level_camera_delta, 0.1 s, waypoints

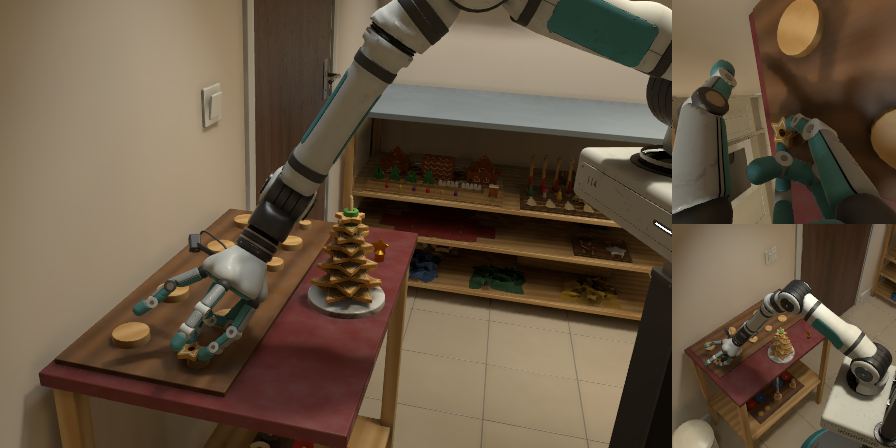R -183 520 794, -49 76 -43, 85 53 -4, 74, tips 0 -93 146, 17 -6 151, -12 -17 93, -14 16 152, -86 -28 147. Base. Camera 566, 1 38 92, 100 -4 0

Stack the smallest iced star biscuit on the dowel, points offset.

R501490500500499501485i493505496m500500500r508493496l500500500 B500501500
